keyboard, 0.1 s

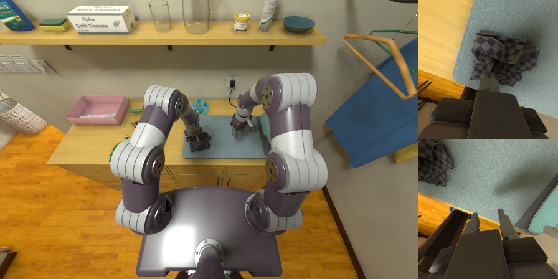R 157 622 446, 1 100 1, 81 -1 59, 44. L -83 724 434, 1 100 0, 96 -1 27, 2. Base. Head 0 57. Camera 1676, 0 84 54, 100 0 0

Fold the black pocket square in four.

R> a4 f2 w2 L> a4 r3 s1 e2 z2
